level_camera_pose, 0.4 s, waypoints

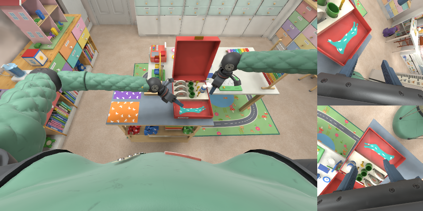R 346 610 462, 0 100 0, -64 0 -77, 66. L 129 670 394, 75 63 -19, 28 -57 -77, 61. Base. Head 0 60. Camera 1651, 0 87 49, 100 0 0
R586653366500600500436500423066 L532668349575563481528443423061 B500500500 E500500

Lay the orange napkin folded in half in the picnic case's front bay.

L517673347592540501536417457061
